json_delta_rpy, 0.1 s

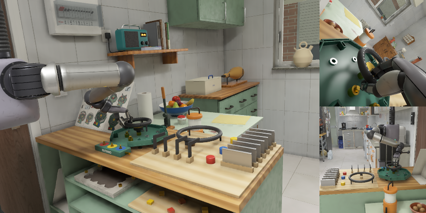R 502 -48 87, 20 -13 -97, 81 -54 23, 14, tips 15 27 106, 17 53 105, 3 53 105, -8 34 56. Base. Camera -231 -916 390, 74 65 -20, 65 -76 -8

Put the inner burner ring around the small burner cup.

{"arm": {"grip": 0.00}}
